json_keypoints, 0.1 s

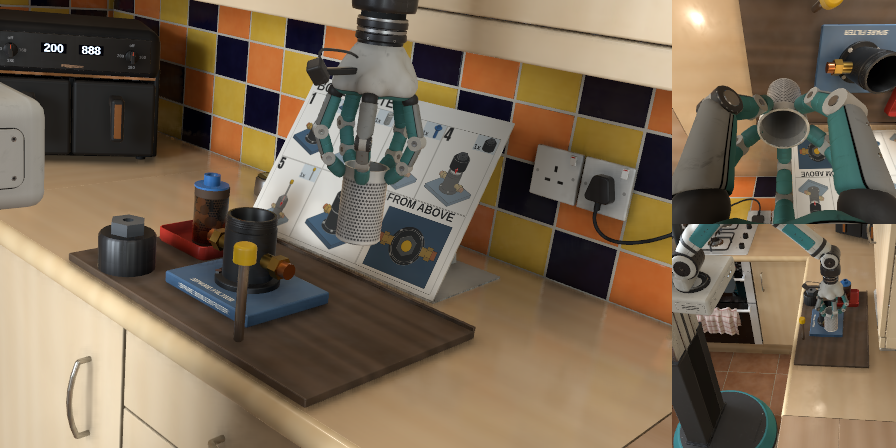R 618 41 239, 0 0 -100, 75 66 0, 50, tips 0 -32 146, 29 -9 146, 19 26 146, -20 28 146, -32 -10 146. Base. Camera -62 -680 477, 63 71 -30, 76 -64 11
{"arm": {"points": [617.7, 41.0, 359.1, 592.0, 17.8, 239.1, 644.3, 63.9, 239.2], "thumb": [0.0, -31.6, 146.2], "index": [29.4, -9.3, 146.2], "middle": [19.1, 26.3, 145.8], "ring": [-19.9, 28.2, 146.2], "little": [-32.0, -10.5, 146.3]}, "base": [0.0, 0.0, 0.000]}

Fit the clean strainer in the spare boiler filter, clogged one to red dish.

{"arm": {"points": [606.8, 86.2, 379.2, 586.2, 67.9, 259.3, 627.3, 104.2, 259.2], "thumb": [0.0, -19.0, 141.4], "index": [10.6, -3.8, 137.7], "middle": [8.9, 12.1, 138.5], "ring": [-8.8, 11.9, 138.5], "little": [-13.3, -4.7, 138.3]}, "base": [0.1, 0.0, 0.000]}
